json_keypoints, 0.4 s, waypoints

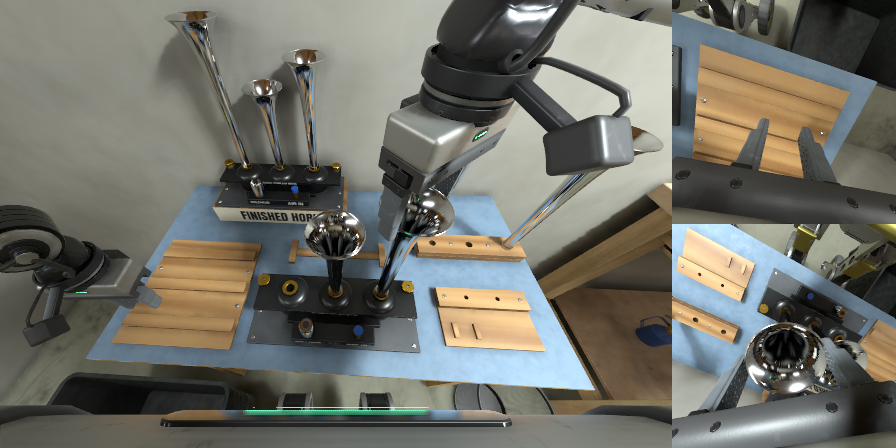R 294 -95 321, 0 0 -100, -59 80 0, 84. L 263 365 98, 0 0 -100, -2 100 0, 36. Base. Head 0 52. Camera 115 0 518, 62 0 -78, 0 -100 0
{"right": {"points": [293.3, -94.9, 440.7, 324.6, -136.8, 320.9, 262.9, -53.5, 320.5]}, "left": {"points": [262.7, 365.0, 218.2, 262.5, 392.5, 98.1, 263.7, 336.7, 98.3]}, "base": [0.0, 0.0, 0.000], "head": [0.000, 0.900]}

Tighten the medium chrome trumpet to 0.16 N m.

{"right": {"points": [293.3, -95.2, 440.8, 322.4, -134.1, 320.9, 264.9, -56.5, 320.7]}, "left": {"points": [262.7, 364.7, 218.0, 262.5, 392.3, 98.0, 263.7, 336.5, 98.1]}}
